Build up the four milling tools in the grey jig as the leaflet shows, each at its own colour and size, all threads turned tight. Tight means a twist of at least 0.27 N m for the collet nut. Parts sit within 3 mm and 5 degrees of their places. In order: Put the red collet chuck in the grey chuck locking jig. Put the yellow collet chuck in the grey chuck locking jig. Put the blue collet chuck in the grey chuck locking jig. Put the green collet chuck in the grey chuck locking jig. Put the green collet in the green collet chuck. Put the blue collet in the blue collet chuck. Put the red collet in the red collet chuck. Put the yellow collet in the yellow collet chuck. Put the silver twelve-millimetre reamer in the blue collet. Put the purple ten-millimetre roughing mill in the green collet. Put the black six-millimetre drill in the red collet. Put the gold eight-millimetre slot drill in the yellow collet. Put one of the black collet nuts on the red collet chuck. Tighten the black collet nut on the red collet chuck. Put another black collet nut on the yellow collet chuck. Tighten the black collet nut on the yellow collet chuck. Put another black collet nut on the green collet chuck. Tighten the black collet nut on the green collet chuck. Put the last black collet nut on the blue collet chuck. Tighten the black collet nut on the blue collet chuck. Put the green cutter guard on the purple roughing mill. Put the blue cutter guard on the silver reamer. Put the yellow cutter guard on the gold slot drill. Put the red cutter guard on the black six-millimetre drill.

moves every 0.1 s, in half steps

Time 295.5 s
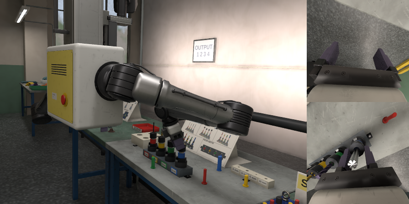C507 R531584520537593504511500401035e568538456 L428586598500600500562500421094e351565592

R501502504500528500500
R502502502500506500500
hold
R500500500
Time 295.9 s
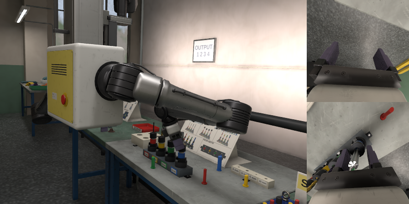C507 R531584520538593502505500400046e568537459 L428586598500600500562500421094e351565592

hold
hold
R503500496500454500500
R503500493500408500500e515462442
R504500489500388500500e517452422
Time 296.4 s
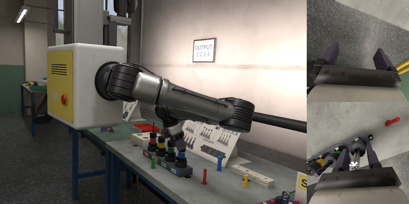C507 R532584520535593514537500407046e570533453 L428586599500600500562500421094e351565592

R506498489500386500500e510454414
R507498493500390500500e506456416
R507500495500392500500e502456425
R509500498500398500500e502444447
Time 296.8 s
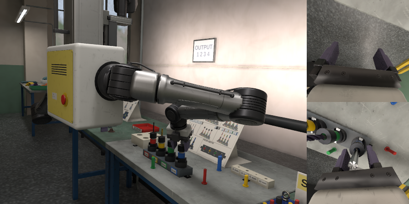C507 R533584518514593535593500464046e571524436 L428587598500600500562500421094e351565592

R508498500500402500500e502442466
R510498502500406500500
R508500501500410502500
R507500503500412500500
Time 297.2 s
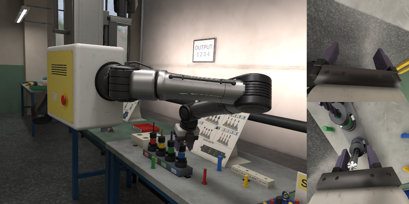C507 R535584518488593535595500532046e571514431 L429586598500600500562500421094e351565592

R505500505502414500500
R505498505500414500500
R505500505500410500500
R503500507500404500500e505498548
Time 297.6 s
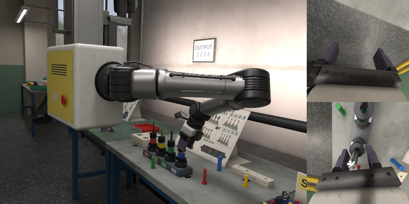C507 R536584519469593521556500583046e572511436 L429587598500600500562500421094e351565592

R502500509500398500500
R500500510500392500500
R498502510500390500500e500500575
R496500509502388500500e495494579
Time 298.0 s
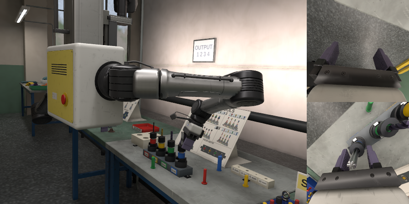C507 R536584521463592493481500598046e572512451 L428587598500600500562500421094e351565592

R497498507500386500500e494492578
R495500507500386498500e490496575
R495500507500398498477e490496563
R495500503500440500500e491498537
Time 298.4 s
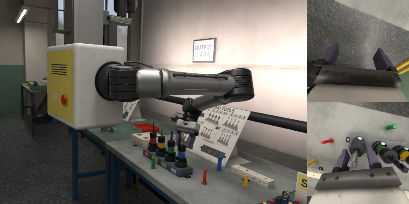C507 R535584523480593468416500554046e571511466 L428586599500600500562500421094e351565592

R500500502500480500500
R502500498
hold
hold
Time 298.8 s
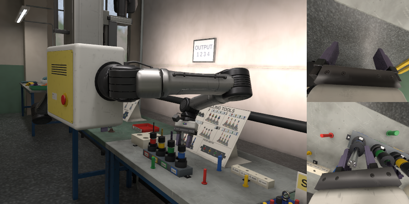C507 R535584523483593466411500546035e570510468 L428586598500600500562500421094e351565592

R500500500500510500500
R503500496500542500500
R505500495502576502500e511504453
R505500495500592500500
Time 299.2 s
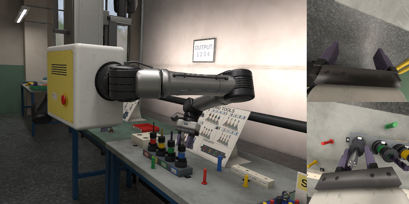C507 R536584522474593473428500570035e571511462 L429586599500600500562500421094e351565592

R503500493500594500500
R501500492500594500500e506504434
R501500492500592500500e504496438
R500500492500592500500e501494439
